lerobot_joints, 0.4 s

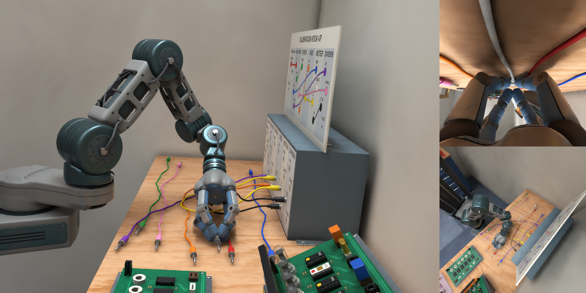R joints 38 -58 35 119 57 44 47, 460 -236 26, -22 -72 -66, 54 -65 54, 10, tips 0 -18 156, 19 0 157, 0 11 153, -11 0 153. Torso joints 551. Base. Camera 87 -1054 447, 40 89 -23, 92 -39 6
{"j1.pos": 37.6, "j2.pos": -58.1, "j3.pos": 34.9, "j4.pos": 118.7, "j5.pos": 57.3, "j6.pos": 44.4, "j7.pos": 47.0, "grip.pos": 6, "thumb_x.pos": 0.0, "thumb_y.pos": -18.3, "thumb_z.pos": 156.3, "index_x.pos": 19.3, "index_y.pos": 0.0, "index_z.pos": 157.1, "middle_x.pos": 0.0, "middle_y.pos": 10.7, "middle_z.pos": 153.4, "ring_x.pos": -11.4, "ring_y.pos": 0.0, "ring_z.pos": 153.3, "t1.pos": 551.2, "forward.pos": 0.0, "left.pos": 0.0, "turn_left.pos": 0.0}

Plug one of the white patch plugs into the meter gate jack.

{"j1.pos": 37.1, "j2.pos": -57.8, "j3.pos": 32.2, "j4.pos": 119.1, "j5.pos": 59.3, "j6.pos": 45.8, "j7.pos": 44.3, "grip.pos": 0, "thumb_x.pos": 0.0, "thumb_y.pos": -11.8, "thumb_z.pos": 153.2, "index_x.pos": 6.3, "index_y.pos": 0.0, "index_z.pos": 151.1, "middle_x.pos": 0.0, "middle_y.pos": 6.7, "middle_z.pos": 151.4, "ring_x.pos": -8.8, "ring_y.pos": 0.0, "ring_z.pos": 152.0, "t1.pos": 551.2, "forward.pos": 0.0, "left.pos": 0.0, "turn_left.pos": 0.0}
